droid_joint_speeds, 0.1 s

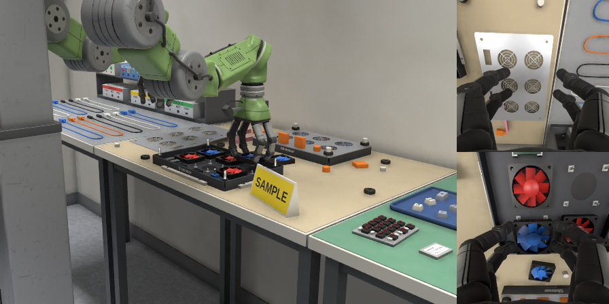R joints -17 -22 62 61 44 -126 -29, 446 -87 48, 0 0 -100, 1 100 0, 53, tips 18 -34 146, 18 35 146, -18 35 146, -18 -34 146. L joints 22 -16 65 64 120 148 8, 454 349 129, 0 0 -100, 0 100 0, 68, tips 19 42 147, 18 -42 147, -18 -42 146, -18 42 146. Torso joints 753. Base. Camera -411 -953 382, 65 72 -26, 75 -67 1

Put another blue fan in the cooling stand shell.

[0.01, 0.04, -0.09, -0.01, -0.06, 0.09, -0.07, 0.70, 0.000, 0.000, 0.000, 0.000, 0.000, 0.000, 0.000, 0.000, 0.000, 0.000, 0.000, 0.000, 0.00, 0.00, 0.00, 0.00, 0.00, 0.00, 0.00, 0.46, 0.000, 0.000, 0.000, 0.000, 0.000, 0.000, 0.000, 0.000, 0.000, 0.000, 0.000, 0.000, -0.001, 0.000, 0.000, 0.00]
